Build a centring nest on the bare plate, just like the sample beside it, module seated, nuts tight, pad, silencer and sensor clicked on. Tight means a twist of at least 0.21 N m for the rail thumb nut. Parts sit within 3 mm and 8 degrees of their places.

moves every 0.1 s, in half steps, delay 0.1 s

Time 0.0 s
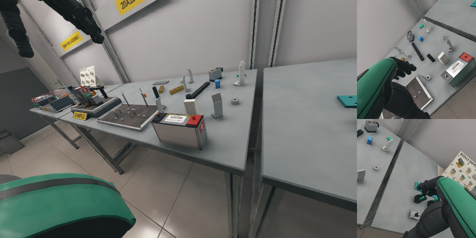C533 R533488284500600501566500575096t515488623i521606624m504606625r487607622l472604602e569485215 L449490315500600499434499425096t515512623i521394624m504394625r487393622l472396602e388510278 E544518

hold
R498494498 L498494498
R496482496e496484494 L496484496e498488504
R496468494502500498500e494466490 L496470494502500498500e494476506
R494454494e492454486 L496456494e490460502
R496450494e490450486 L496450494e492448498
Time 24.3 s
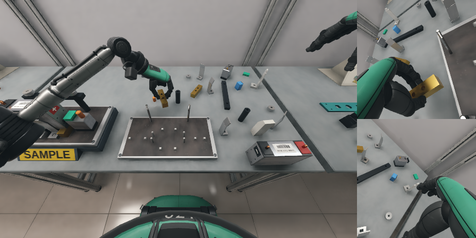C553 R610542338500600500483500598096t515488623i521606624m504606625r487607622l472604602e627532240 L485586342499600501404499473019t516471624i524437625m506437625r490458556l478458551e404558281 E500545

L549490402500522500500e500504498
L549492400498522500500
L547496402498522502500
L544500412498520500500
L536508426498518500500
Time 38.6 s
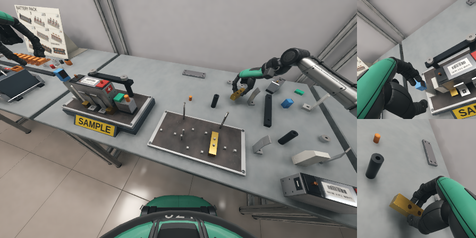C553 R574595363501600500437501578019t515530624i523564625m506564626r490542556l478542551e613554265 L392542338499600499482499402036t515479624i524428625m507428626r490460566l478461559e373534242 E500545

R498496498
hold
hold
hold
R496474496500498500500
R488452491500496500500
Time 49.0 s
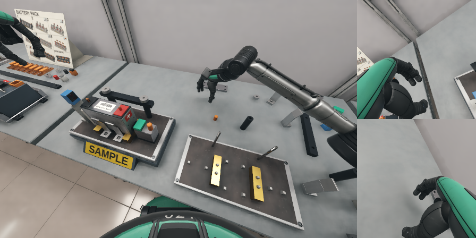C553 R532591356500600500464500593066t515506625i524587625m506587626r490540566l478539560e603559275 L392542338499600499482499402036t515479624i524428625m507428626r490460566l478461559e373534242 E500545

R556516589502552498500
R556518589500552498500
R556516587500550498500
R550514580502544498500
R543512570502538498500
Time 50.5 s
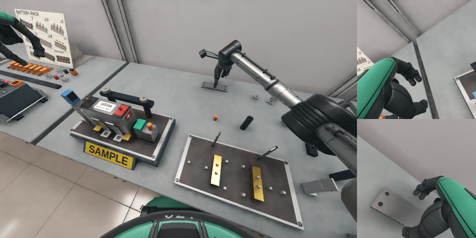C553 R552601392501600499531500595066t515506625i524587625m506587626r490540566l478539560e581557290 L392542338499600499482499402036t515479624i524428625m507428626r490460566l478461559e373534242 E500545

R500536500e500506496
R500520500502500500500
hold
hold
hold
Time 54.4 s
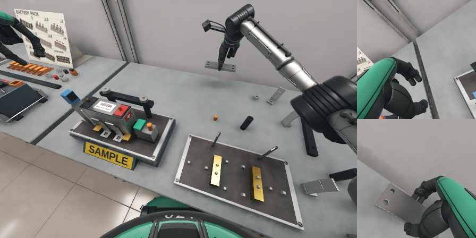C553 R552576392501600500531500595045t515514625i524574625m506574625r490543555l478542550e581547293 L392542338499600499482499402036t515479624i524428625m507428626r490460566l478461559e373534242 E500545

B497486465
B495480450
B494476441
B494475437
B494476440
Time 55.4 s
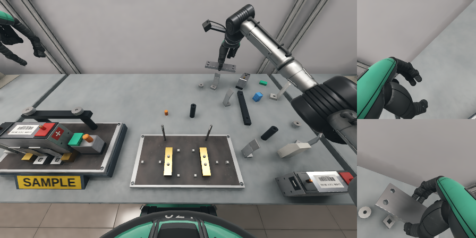C552 R552576392500600500531500595045t515514625i524574625m506574625r490543555l478542550e580547293 L392542338499600499482499402036t515479624i524428625m507428626r490460566l478461559e372534242 E500545

hold
hold
hold
hold
hold
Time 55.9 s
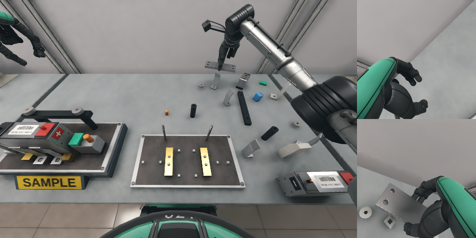C553 R552576392501600500531500595045t515514625i524574625m506574625r490543555l478542550e581547293 L392542338499600499482499402036t515479624i524428625m507428626r490460566l478461559e373534242 E500545

hold
hold
R500494498
R498480490500492500500
R491466480500484500500
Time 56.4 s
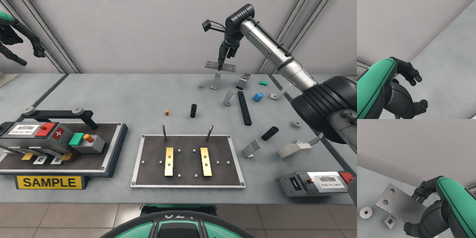C553 R552576391501600500531500595045t515514625i524574625m506574625r490543555l478542550e581547293 L392542338499600499482499402036t515479624i524428625m507428626r490460566l478461559e373534242 E500545

R484468465500470500500
R478480453500458500500
R475492443498450500500
R473496439498446502500
R473500437498444502500
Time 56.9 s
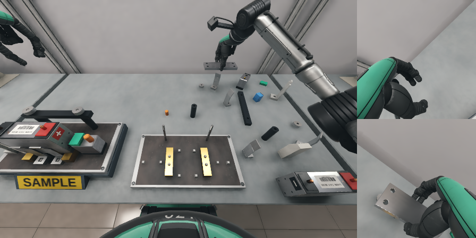C553 R547570380501600500496500600045t515514625i524574625m506574625r490543555l478542550e590549288 L392542338500600499482499402036t515479624i524428625m507428626r490460566l478461559e373534242 E500545

R471502437498442502500
R471502437498442500500e533508470
R471500437498444500500
R471500437498444502500
R471500437498444502500
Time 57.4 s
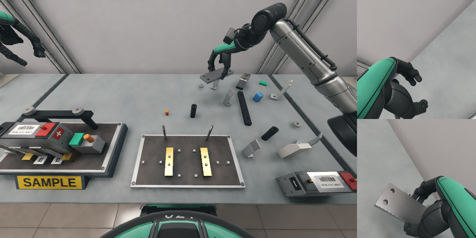C552 R540571363502600500446501584045t515514625i524574625m506574625r490543555l478542550e600553281 L392543338500600499482499402036t515479624i524428625m507428626r490460566l478461559e373534242 E500545

R473500437498444502500
R471500437498444502500
R471502437498444502500
R473502437498444500500
R473500439498444500500
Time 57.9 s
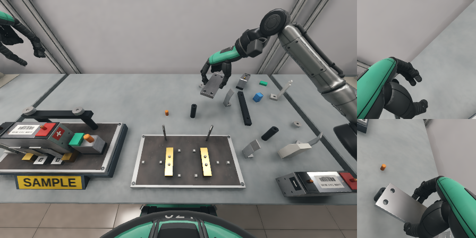C553 R534571348501600500414500550045t515514625i524574625m506574625r490543555l478542550e603556277 L392543338499600499482499402036t515479624i524428625m507428626r490460566l478461559e373534242 E500545

R471500439498444502500
R471502437498442502500
R471502437498442500500
R471500439498444500500t503524495i499489498e488502511
R471500439498444502500e488502511
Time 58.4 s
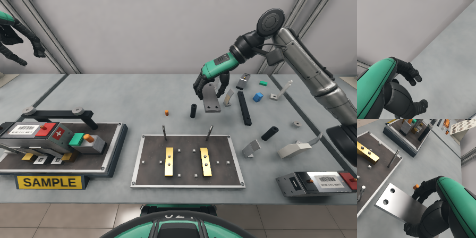C553 R527572331501600500400501500045t515514625i524574625m506574625r490543555l478542550e601558277 L392543338499600499482499402036t515479624i524428625m507428626r490460566l478461559e373534242 E500545

R471500439498444502500
R471500439498444500500
R471502437500444500500
R473502437500444500500t501523496
R473500439498444500500e479494519
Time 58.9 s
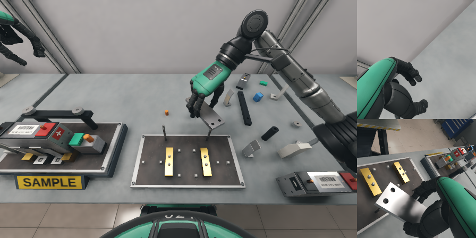C553 R520573312500600501416500445045t516514624i524574625m506574625r490543555l478542550e597559280 L392542338499600499482499402036t515479624i524428625m507428626r490460566l478461559e373534242 E500545

R471500439498444502500e489472523
R471500441498446502500e489466523
R473500441498446500500e483468525
R473500439498444500500e477466525
R473504439500446502500e473470525
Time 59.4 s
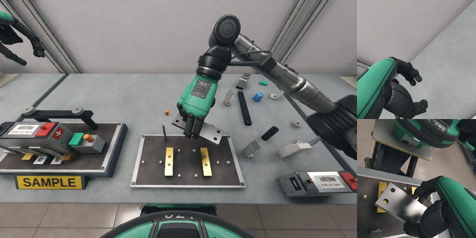C553 R513573297499600500451500413045t516514624i524574625m506574625r490543555l478542550e592553286 L392542338499600499482499402036t515479624i524428625m507428626r490460566l478461559e373534242 E500545

R473520441500448502500e473476523
R475540445498450500500e469494520
R484560463498464500500e476516507
R491570478500480500500e490530496
R497562488t500523496e498528492
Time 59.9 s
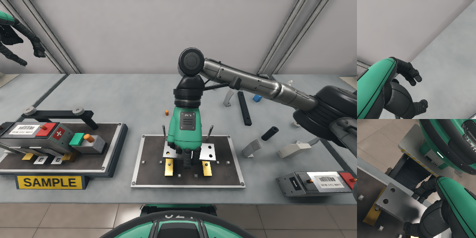C552 R507584282499600499496499400045t516514624i524574625m506574625r490543555l478542550e585551291 L392543338499600499482499402036t515479624i524428625m507428626r490460566l478461559e374534242 E500545

R500544496500498502500e502520492
R500524500e504510496
R500506500
hold
hold
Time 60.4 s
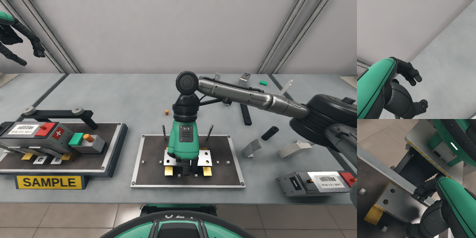C553 R507592281498600499498499400045t515514624i524574625m506574625r490543555l478542550e584555289 L392542338499600499482499402036t515479624i524428625m507428626r490460566l478461559e373534242 E500545

hold
hold
R500500498502498496500
R502502498504498494500
R502510498
R500518498500500498500
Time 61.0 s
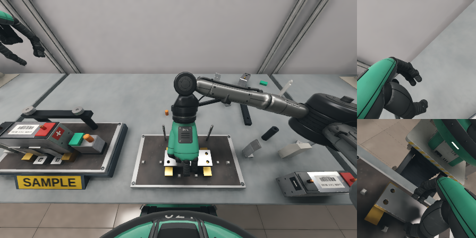C553 R507593281501600501499501400045t515514624i524574625m506574625r490543555l478542550e584555290 L392542338499600499482499402036t515479624i524428625m507428626r490460566l478461559e373534242 E500545

R500520498
R500516500
R500510500
hold
hold
hold
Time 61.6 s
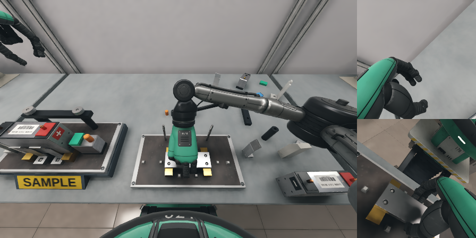C553 R507597281502600501499501400045t515514624i524574625m506574625r490543555l478542550e583557289 L392542338499600499482499402036t515479624i524428625m507428626r490460566l478461559e373534242 E500545

Rt500512498i500495499m499494498
Rt500499500i500499500m500499500
Ri500501500m500501500
Rt500499500i500502500m500502500
Rt500499500i500502500m500502500
Rt500498500i500503500m500503500
Rt500493500i500509500m500509500r500498504l500499503
Rt500495500
Rt500498500i499506500r500498507l501498506
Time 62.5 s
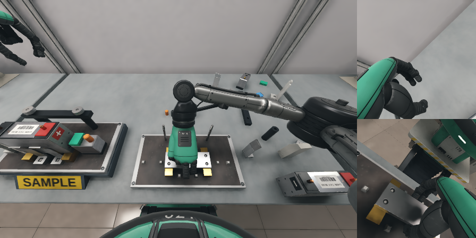C553 R507597281502600501499501400055t515509624i524579626m506579625r490543556l478542551e583557289 L392542338499600499482499402036t515479624i524428625m507428626r490460566l478461559e373534242 E500545

Rt500501500r500500504l500499503
R502488500r500500504
R502468502500502500500t500501500r500500502l500500502
R507450512500512500500r500500502
R513440527500528500500r500500502
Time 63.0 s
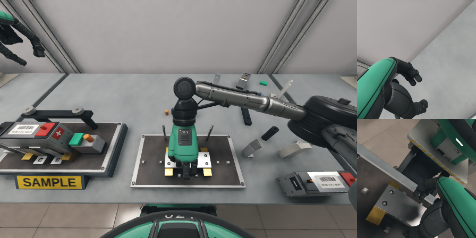C553 R507594281502600501499501400063t515508624i523585626m506585625r490541564l478540556e584556289 L392542338499600499482499402036t515479624i524428625m507428626r490460566l478461559e373534242 E500545

R520448541500542500500l501500502
R522470549500550500500r500499501
R525484553500554502500e545484476
R527490555502556502500l500499501
R525492557502556500500
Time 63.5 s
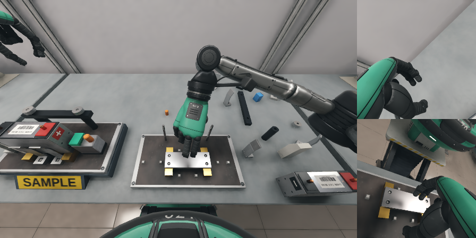C553 R512583292501600500461501408062t515508624i523585626m506585625r490541566l479540559e593550286 L392542338500600499482499402036t515479624i524428625m507428626r490460566l478461559e373534242 E500545

R525494555500556500500
R525494555500556502500
R527492555502554502500
R527492555502554502500
R525494555500556502500e527486475
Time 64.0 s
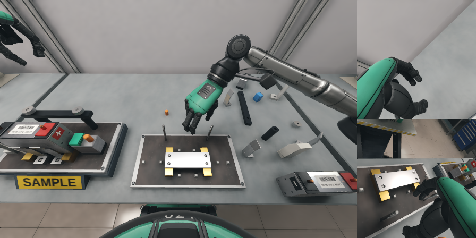C553 R518581308500600500420500441062t515508624i523585626m506585625r490540566l478539560e603549279 L392542338500600499482499402036t515479624i524428625m507428626r490460566l478461559e373534242 E500545

R525494553500556500500
R527492553502556500500
R525492555502556502500
R525492555500554502500
R525494555500554500500
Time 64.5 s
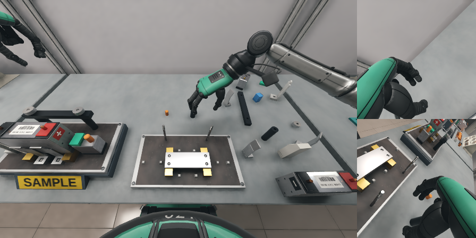C552 R525580324499600500401499490062t515508624i523585626m506585625r490540566l478539560e609546273 L392543338499600499482499402036t515479624i524428625m507428626r490460566l478461559e373534242 E500545

R527494555502556500500
R525492553502556500500
R525492555500556500500
R525494555500556500500e504486500
R525496555502556500500e502486502
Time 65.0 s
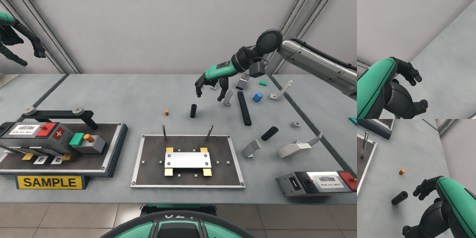C552 R531578339499600500409499541062t515508624i523585626m506585625r490540566l478539560e612544271 L392543338499600499482499402036t515479624i524428625m507428626r490460566l478461559e373534242 E500545

R527494555502556498500e496488508
R525494553500554498500
R525496553500554498500
R525496555500556498500
R523494555500556498500
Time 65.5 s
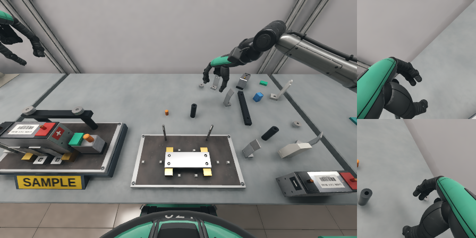C553 R538576354499600501442499581062t515508624i523585626m506585625r490540566l478539560e610541274 L392542338499600499482499402036t515479624i524428625m507428626r490460566l478461559e373534242 E500545

R525496555500556498500
R525496555500556498500
R525496555500556498500
R525494555500556498500
R525494555500556498500e456486538
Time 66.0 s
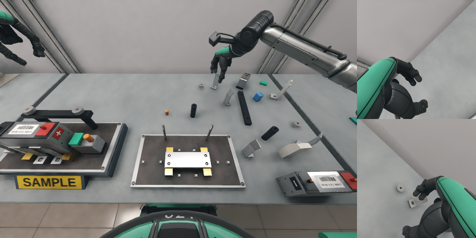C553 R544575370499600500491500600062t515508624i523585626m506585625r490540566l478539560e602540281 L392542338499600499482499402036t515479624i524428625m507428626r490460566l478461559e373534242 E500545

R525496555500556498500e448484541
R525496557500556498500e440484543
R523500553500554498500
R520506547500548498500
R516516537500538498500
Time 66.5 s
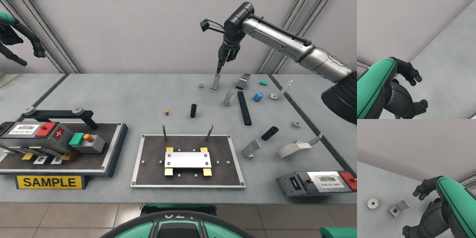C553 R550574385499600500542500591062t515508624i523585626m506585625r490540566l478539560e588537291 L392542338499600499482499402036t515479624i524428625m507428626r490460566l478461559e373534242 E500545

R509528524500524498500
R503528512500512498500
hold
hold
R500500498
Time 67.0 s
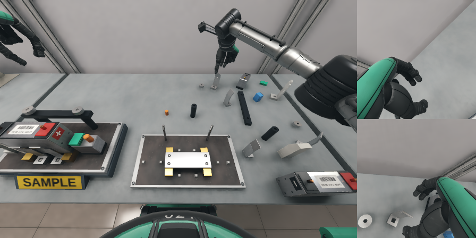C553 R552580391500600500560500580062t515508624i523585626m506585625r490540566l478539560e578538295 L392542338499600499482499402036t515479624i524428625m507428626r490460566l478461559e373534242 E500545

hold
hold
Rt500503500i500498500m500497500
Rt500508500i500492500m500492500
Rt500512500i500489500m500488500
Rt500511500i500488500m500488500
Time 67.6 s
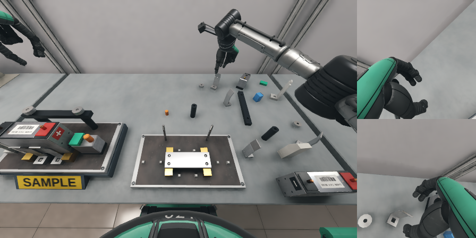C553 R552580391500600500560500580052t515513624i523580626m506580625r490540566l478539560e578538295 L392542338499600499482499402036t515479624i524428625m507428626r490460566l478461559e373534242 E500545

Rt500510500m500493500
Rt500503500i500494500m500495500
Rt500503500i500496500m500497500
Rt500501500i500498500m500499500
Rt500509498i500495499m500496499r500500499l501501499
Rt500501500i500499500m500499500r500500501
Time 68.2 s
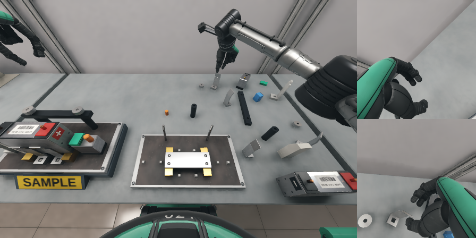C553 R552580391500600500560500580030t515523625i523568626m506569625r490540566l478539560e578538295 L392542338499600499482499402036t515479624i524428625m507428626r490460566l478461559e373534242 E500545

R500502500t500507499i500496499m500496499r500500499
R502520500t500498500i500502500m500501500r500500501l500500501
R502538500500498498500t500498500
R504550502m500502501
R504552504
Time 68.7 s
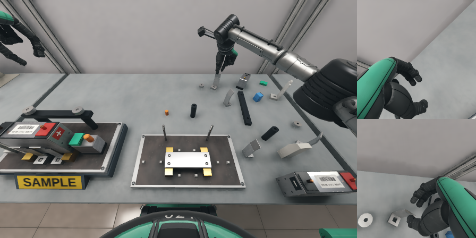C553 R552583391501600499559500580023t515528624i523566625m506566625r490540566l479539559e578540295 L392542338499600499482499402036t515479624i524428625m507428626r490460566l478461559e373534242 E500545

R504548504
R502538502
R500522500
hold
hold
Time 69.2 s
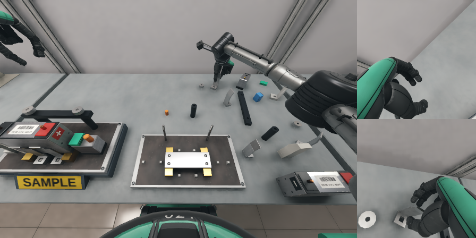C553 R553595392501600499559500581027t515526624i523568625m506568626r490540567l479539560e577545295 L392542338499600499482499402036t515479624i524428625m507428626r490460566l478461559e373534242 E500545

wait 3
R502498500
hold
R502498500
hold
hold
Rt500502500i500498500m500497499
R498500498t500504500i500496500m500494499
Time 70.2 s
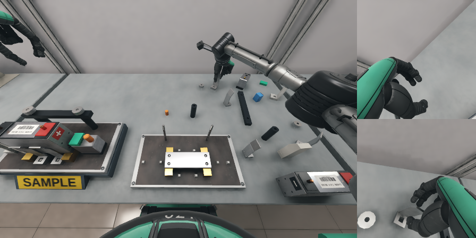C553 R553595392501600500559500581027t515526624i523568625m506568626r490540567l479539560e577545295 L392542338499600499482499402036t515479624i524428625m507428626r490460566l478461559e373534242 E500545

Rm500495500
Rt500503500i500496500m500496500
Rt500503500i500496500m500496500
Ri500496500m500495500
Rt500503500i500496500m500496500
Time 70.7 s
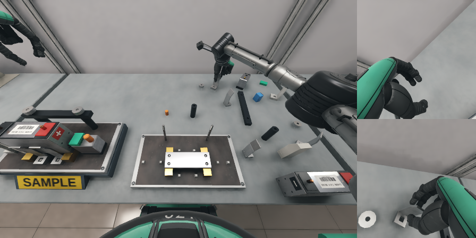C553 R553595392501600500559500581015t515531624i523561625m506560625r490540567l479539560e577545295 L392542338499600499482499402036t515479624i524428625m507428626r490460566l478461559e373534242 E500545

Rt500503500i500496500m500496500
Rt500503500i500496500m500495500
Rt500503500i500495500
Rt500503500i500495500m500495500
Rt500504500i500495500m500501500
